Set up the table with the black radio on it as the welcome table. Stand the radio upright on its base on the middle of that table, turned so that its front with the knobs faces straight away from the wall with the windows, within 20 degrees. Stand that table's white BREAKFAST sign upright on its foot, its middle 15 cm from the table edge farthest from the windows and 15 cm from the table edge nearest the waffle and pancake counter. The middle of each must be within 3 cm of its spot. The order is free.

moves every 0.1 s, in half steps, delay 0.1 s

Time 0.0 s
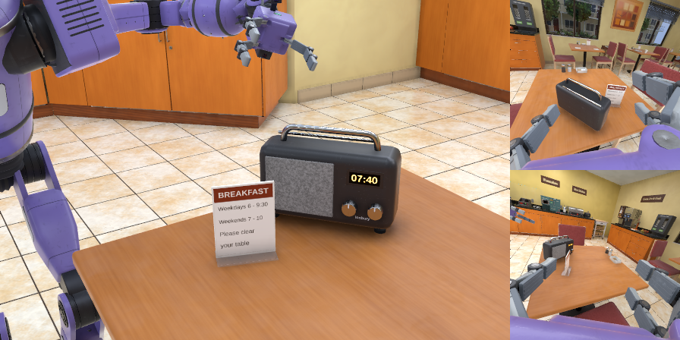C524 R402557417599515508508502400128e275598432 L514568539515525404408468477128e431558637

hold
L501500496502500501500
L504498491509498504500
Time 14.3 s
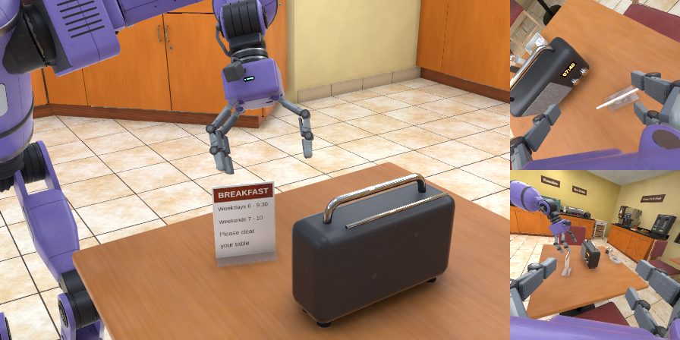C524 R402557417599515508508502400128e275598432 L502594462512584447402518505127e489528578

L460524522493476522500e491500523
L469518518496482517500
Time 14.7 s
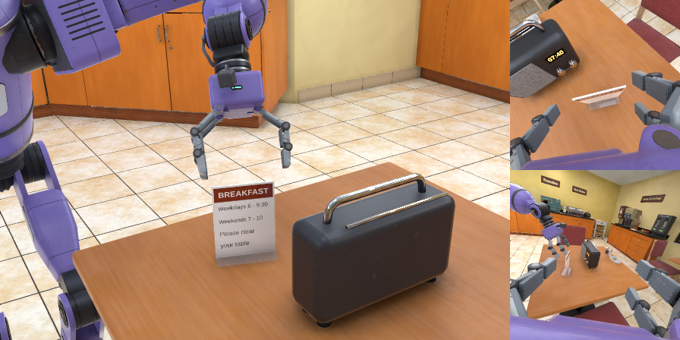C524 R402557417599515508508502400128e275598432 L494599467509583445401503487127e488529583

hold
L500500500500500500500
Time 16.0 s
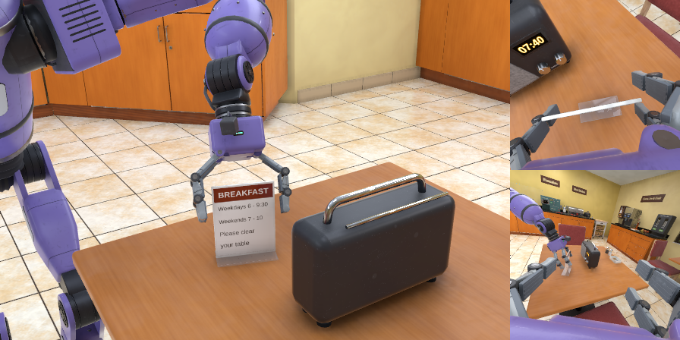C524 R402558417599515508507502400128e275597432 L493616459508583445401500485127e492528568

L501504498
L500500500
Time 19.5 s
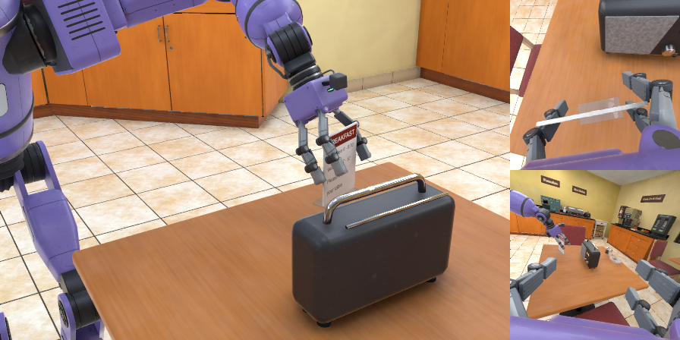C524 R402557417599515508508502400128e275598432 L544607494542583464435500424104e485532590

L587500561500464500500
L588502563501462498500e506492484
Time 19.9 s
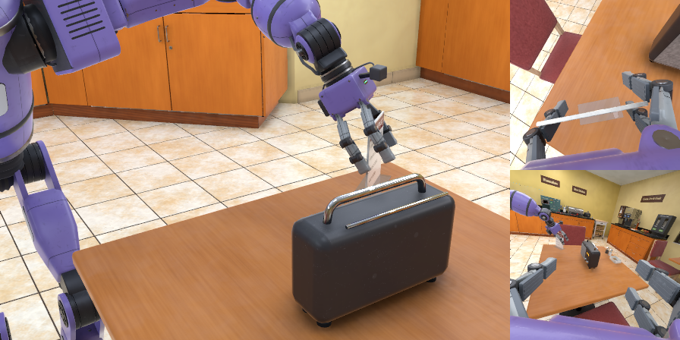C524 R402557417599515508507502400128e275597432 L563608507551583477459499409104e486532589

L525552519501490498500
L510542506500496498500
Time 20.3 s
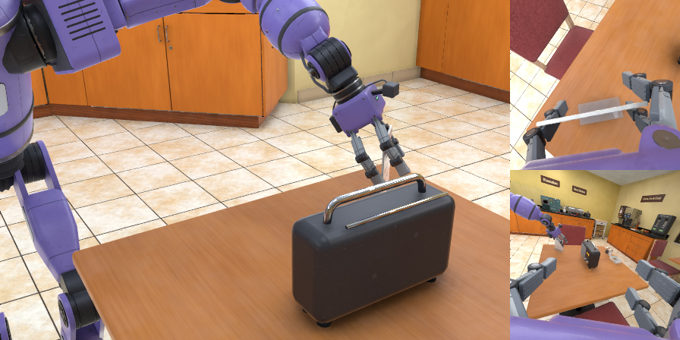C524 R402558417599515508507502400128e275597432 L568617511553583481466500406104e488531583

L498502500500500500500
hold
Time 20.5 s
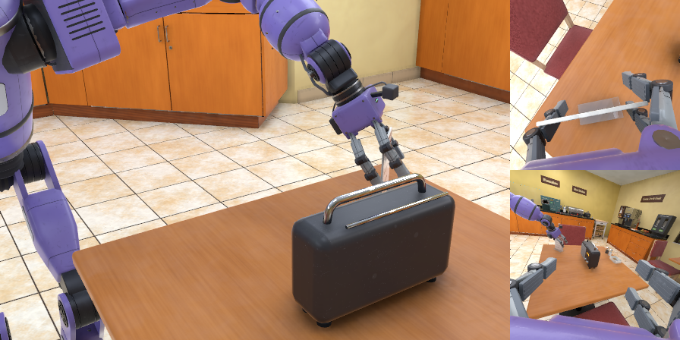C524 R402557417599515508507502400128e275597432 L568618511552583481465500406105e488531583

hold
hold
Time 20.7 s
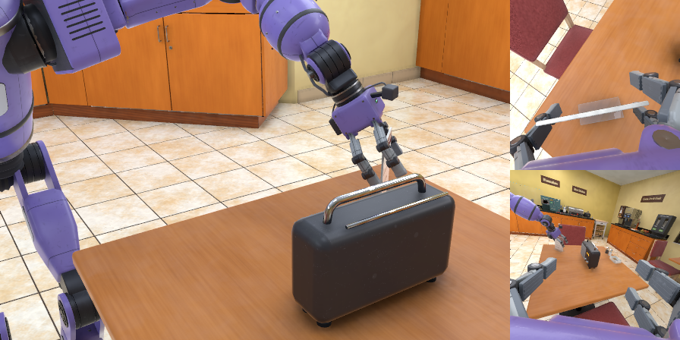C524 R402557417599515508507502400128e275597432 L568618511553583481466500406127e488531583

hold
hold
L492484502
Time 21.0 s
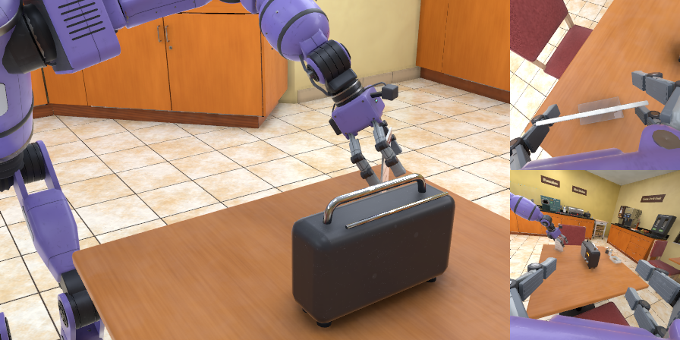C524 R402557417599515508507502400128e275598432 L568618511553583481466500406128e488531583

L481464507
L467442510
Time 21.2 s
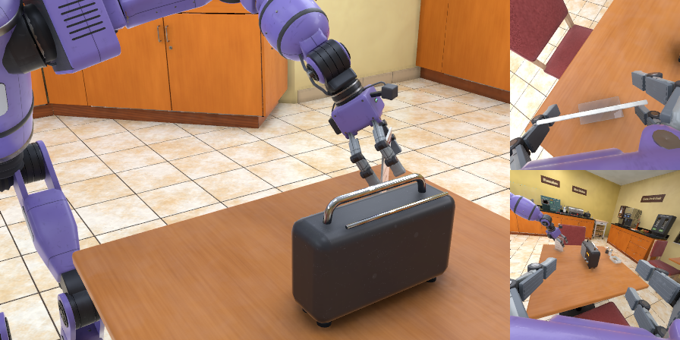C524 R402558417599515508508502400128e275598432 L567617511553583481466500406128e488531584

L458424514e473504556
L448416515e469500557
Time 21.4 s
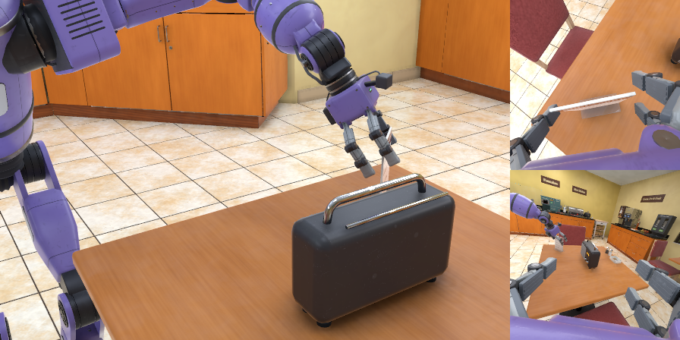C524 R402558417599515508508502400128e275598433 L564611512553583481465500406128e486532590

L438418517
L432426517
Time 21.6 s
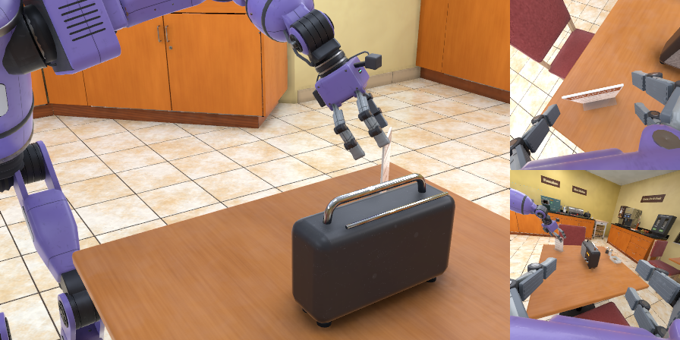C524 R402558417599514508508502400128e275598432 L558601514553583480465500406128e482532596

L432436517
L446452513
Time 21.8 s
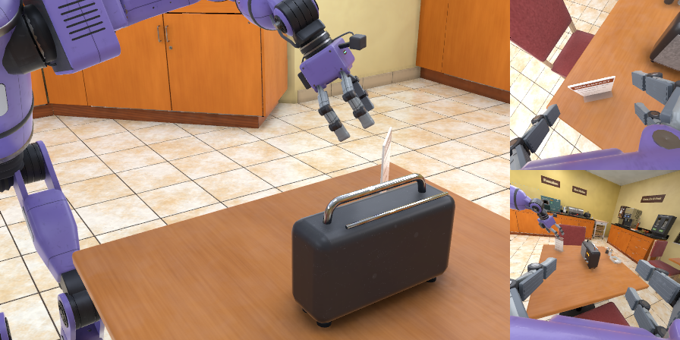C524 R402557417599514508508502400128e275598432 L551593516553582480465500406128e478533602

L463468509
L482486502
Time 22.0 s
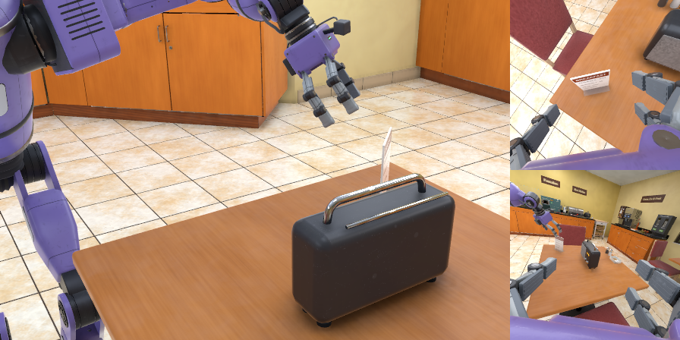C524 R402557417599514508508502400128e275598432 L544587518553582480465500406128e476534606

L496496499
hold
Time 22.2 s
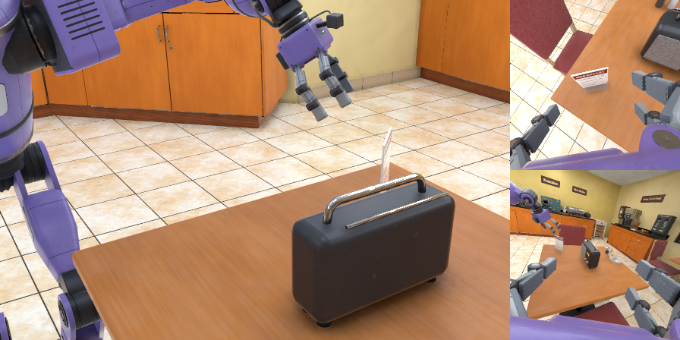C524 R402557417599514508508502400128e275598432 L542585518553583480466500406128e475535607

hold
L500500500
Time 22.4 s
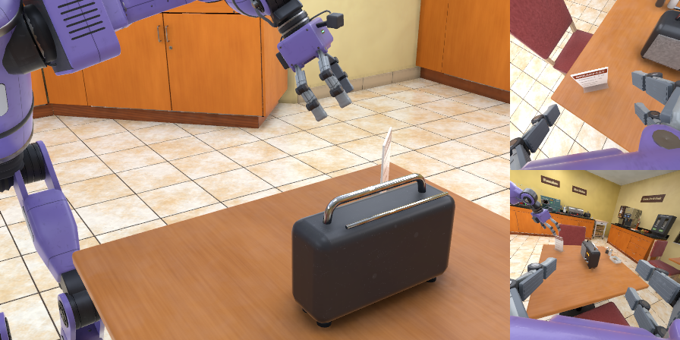C524 R402558417599515508508502400128e275598432 L542585518553583481466500406128e475535607

hold
hold
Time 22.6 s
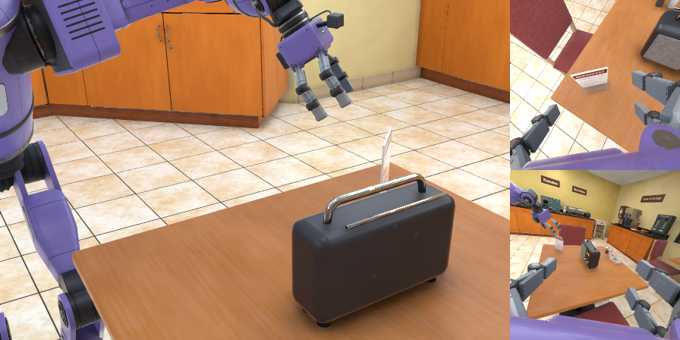C524 R402557417599515508508502400128e275598432 L542585518553583481466500406128e475535607

hold
hold
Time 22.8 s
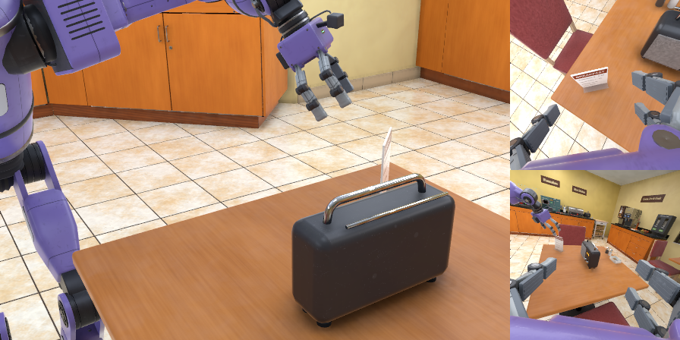C524 R402557417599515508508502400128e275598432 L542585518553583481466500406128e475535607

hold
hold
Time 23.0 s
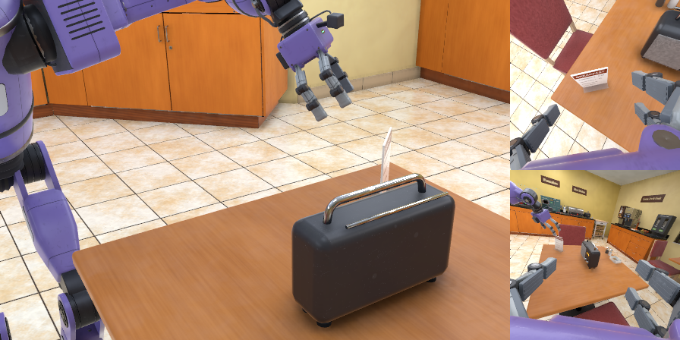C524 R402557417599515508508502400128e275598432 L542585518553583481466500406128e475535607

hold
hold
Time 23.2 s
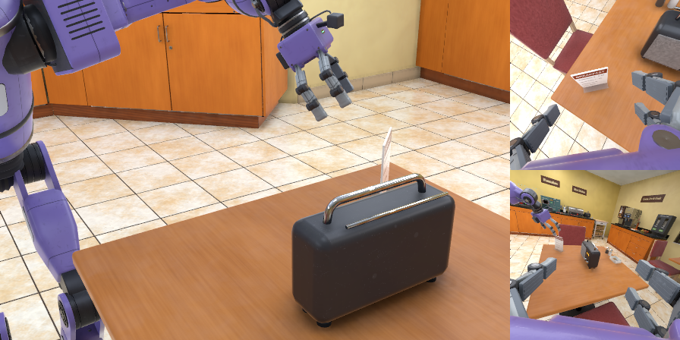C524 R402557417599515508508502400128e275598432 L542585518553583481466500406128e475535607

done
